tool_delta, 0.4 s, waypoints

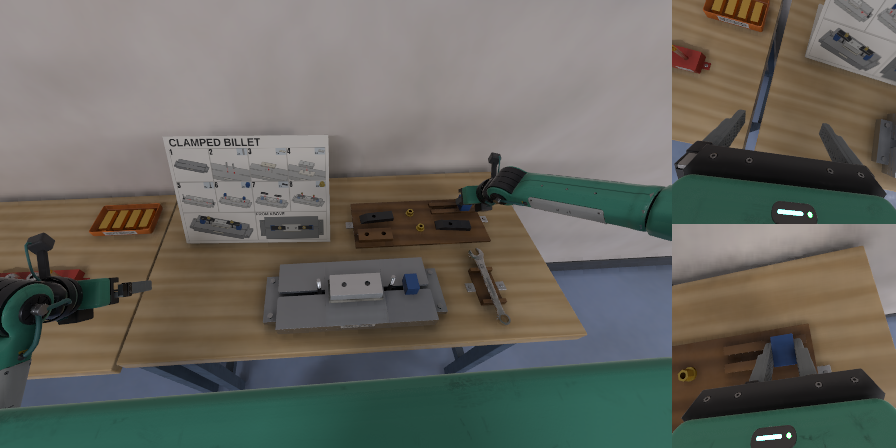R 403 651 598, -3 84 54, 100 0 6, 30. L -453 540 250, -7 86 51, 99 0 13, 110. Base. Head -4 52. Camera 1544, 0 79 61, 100 0 0

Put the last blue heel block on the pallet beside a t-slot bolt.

R512493482500500500470 L500500500500500500500 B500500500 E501500
